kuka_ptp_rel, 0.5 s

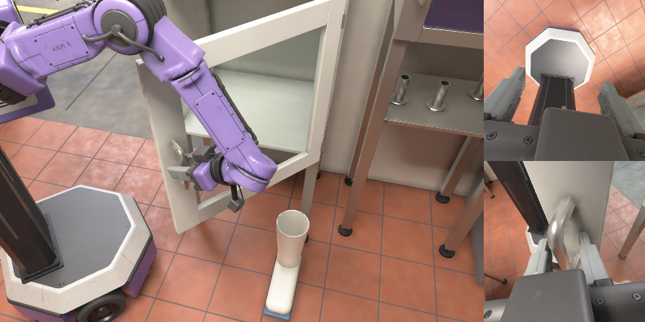R joints 124 31 -29 88 62 -117 -137, 320 -401 786, -43 79 -44, 88 48 0, 36. L joints 127 24 79 124 94 91 -116, 304 5 923, 1 0 -100, -4 -100 0, 94. Torso joints 619. Camera 141 -1016 1449, 33 61 -72, 87 -49 -2

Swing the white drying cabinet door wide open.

R: PTP_REL {A1 8.09, A2 9.84, A3 -5.26, A4 -3.83, A5 8.65, A6 -11.34, A7 15.36}
R: GRIP(44.8)
L: PTP_REL {A1 -0.03, A2 0.11, A3 -0.05, A4 0.06, A5 -0.03, A6 -0.04, A7 -0.04}
